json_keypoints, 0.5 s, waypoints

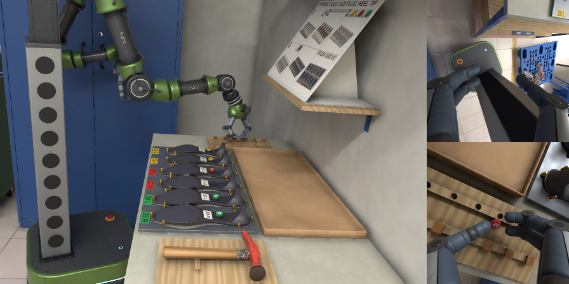R 580 -343 835, -10 -40 -91, -98 -15 17, 19, tips 0 -19 130, 12 18 130, -12 18 130. L 197 27 932, -3 -42 -91, -43 -81 39, 58, tips 0 39 146, 12 -37 147, -12 -37 147. Base. Camera -158 -1576 1321, 43 84 -33, 90 -42 9
{"right": {"points": [592.1, -295.3, 944.8, 599.7, -340.0, 831.9, 561.2, -345.8, 838.5], "thumb": [0.0, -18.9, 129.7], "index": [11.5, 17.8, 130.5], "middle": [-11.5, 17.5, 130.4]}, "left": {"points": [200.6, 77.3, 1040.8, 180.4, -5.4, 947.5, 214.0, 58.5, 916.6], "thumb": [0.0, 38.6, 145.8], "index": [11.5, -37.0, 146.9], "middle": [-11.5, -37.0, 146.6]}, "base": [0.0, 0.0, 0.000]}

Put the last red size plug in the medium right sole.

{"right": {"points": [593.5, -295.5, 925.0, 600.5, -340.1, 812.1, 562.2, -345.6, 818.7], "thumb": [0.0, -18.9, 129.8], "index": [11.5, 17.7, 130.4], "middle": [-11.5, 18.0, 131.1]}, "left": {"points": [200.6, 77.0, 1040.8, 180.4, -5.4, 947.4, 213.9, 58.3, 916.7], "thumb": [0.0, 38.5, 145.8], "index": [11.5, -37.5, 146.9], "middle": [-11.5, -36.5, 146.5]}, "base": [0.1, 0.1, 0.000]}
